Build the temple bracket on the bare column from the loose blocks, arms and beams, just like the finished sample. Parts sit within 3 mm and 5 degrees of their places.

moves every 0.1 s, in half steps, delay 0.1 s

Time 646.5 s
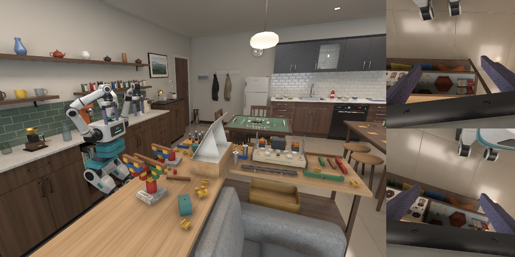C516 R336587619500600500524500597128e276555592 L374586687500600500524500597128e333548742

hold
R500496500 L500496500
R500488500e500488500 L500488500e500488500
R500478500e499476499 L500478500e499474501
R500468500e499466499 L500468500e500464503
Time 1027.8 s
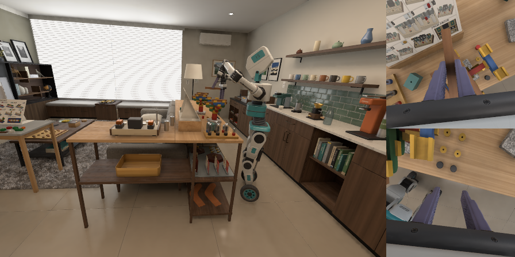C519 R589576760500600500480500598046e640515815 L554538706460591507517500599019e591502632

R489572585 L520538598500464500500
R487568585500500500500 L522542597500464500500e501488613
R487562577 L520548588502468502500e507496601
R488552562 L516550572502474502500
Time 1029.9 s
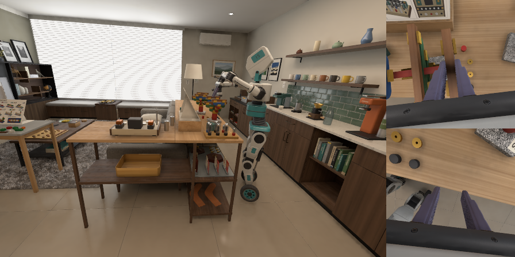C519 R585598787500600500480500598046e648528826 L560564734460591491479500598019e589506665

hold
hold
hold
hold
R500500500500500500534 L500502500500500500513
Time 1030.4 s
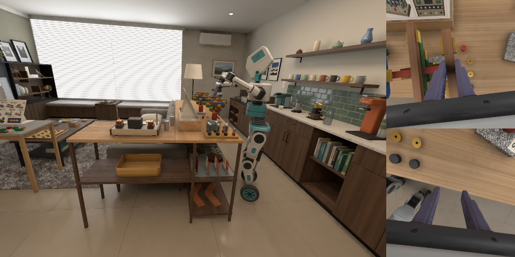C519 R585598787500600500480500598046e648528826 L561564734460591492479500598019e588506665

hold
hold
hold
hold
hold
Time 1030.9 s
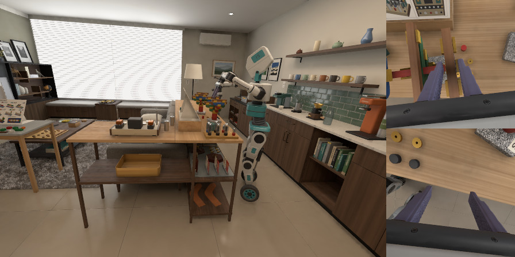C519 R585598787500600500480500598080e648528826 L561564734460591491479500598032e588506665

L500496500
L500484500
L500472500500500498540
L502462502503500487540
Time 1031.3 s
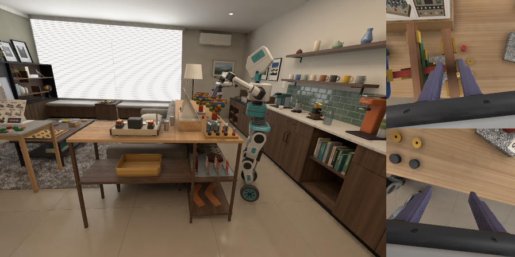C519 R585598787500600500480500598080e648528826 L561562734460591491479500598032e589505665

L507458503508500472540
L510468500509498459540
L513480501510500455525
L511486504508500463500
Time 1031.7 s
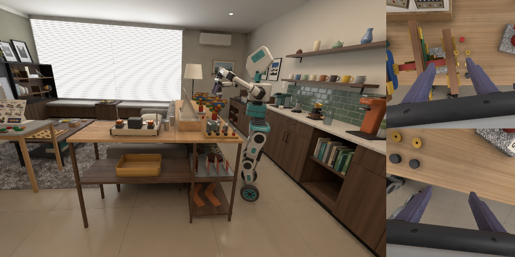C519 R585598786500600500480500598080e648528826 L562554735484599497478500598080e589507666

L509490502504500474500e503502512
L505494503503500487500
hold
hold
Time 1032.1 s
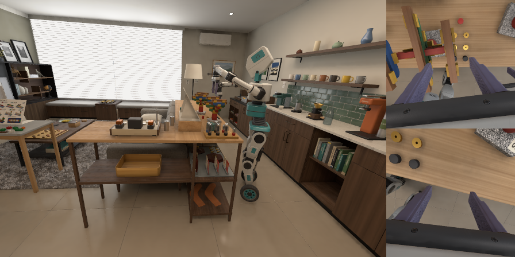C519 R585598787500600500480500598080e648528826 L564552735500600500478500598080e589507668

L509500494
L522496487
L542490478e502476465
L559488470e508466453
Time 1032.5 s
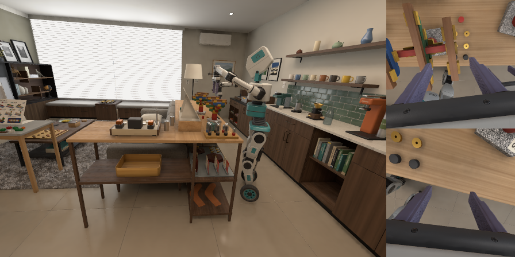C519 R585598787500600500480500598080e648528826 L566552734500600500478500598080e588506665

L577484462
L589482457
L588480455
L579482461
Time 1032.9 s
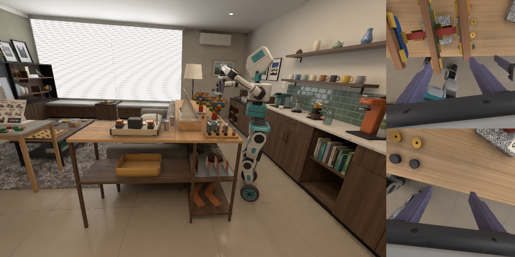C519 R585598787501600500480500598080e648528826 L585548725499600501478499598080e590499650

L565486469
L548490477
L529494485
L517496492
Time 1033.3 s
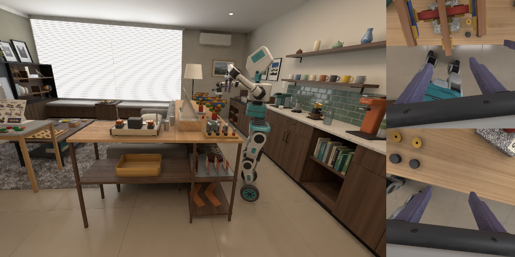C519 R585598787500600500480500598080e648528826 L598546718499600501478499598080e592497645

hold
L502500500
hold
hold
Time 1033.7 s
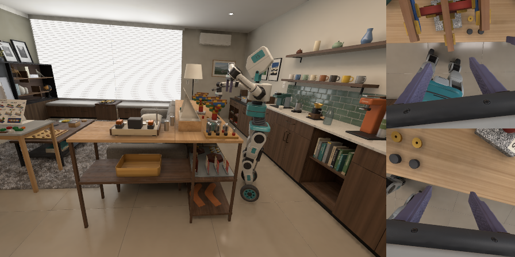C519 R585598787500600500480500598080e648528826 L599545718500600501478499598080e592496645

hold
hold
hold
hold
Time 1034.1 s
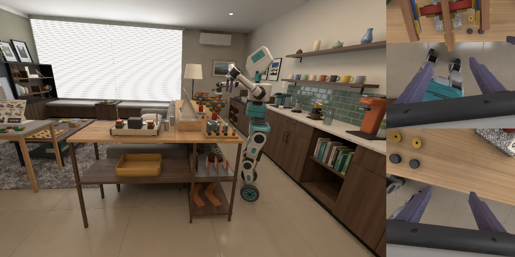C519 R585598787500600500480500598080e648528826 L599545718500600500478500598080e592496645

hold
hold
hold
hold
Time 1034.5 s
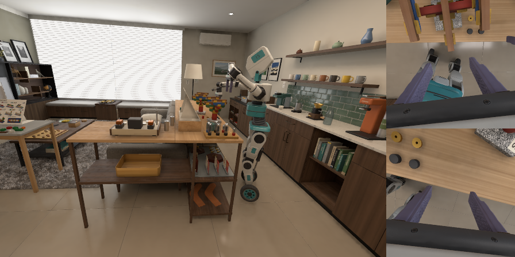C519 R585598787500600500480500598080e648528826 L599545718500600500478500598080e592496645

done
